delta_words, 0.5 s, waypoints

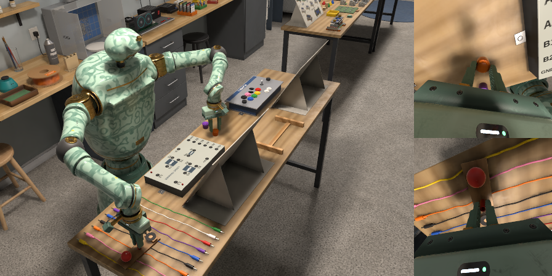R -281 997 861, 0 100 -1, -79 1 61, 13. L -9 996 1548, -1 100 0, -93 -1 -37, 30. Base. Camera 1035, -3 56 83, 100 5 0

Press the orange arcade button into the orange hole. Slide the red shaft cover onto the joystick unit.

R right 23 up 37 away 44 tipaway 0 close 12 L up 2 tipaway 0 close 1 B500499500
